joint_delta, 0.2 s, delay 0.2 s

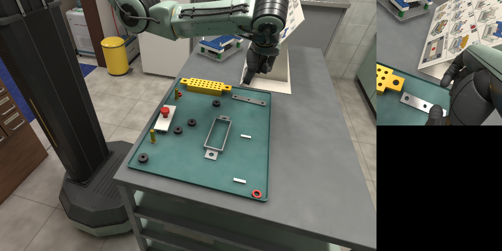R joints 4 36 66 36 -100 -76, 677 80 982, -7 -2 -100, 16 99 -3, 22, tips 22 27 129, 23 83 130, 8 53 90, -13 48 80. Torso joints 768. Camera 703 -604 1370, -24 70 -68, 94 34 1

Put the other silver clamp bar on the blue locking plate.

R491504473514515422497t500501500i500498500m500500499r500501500
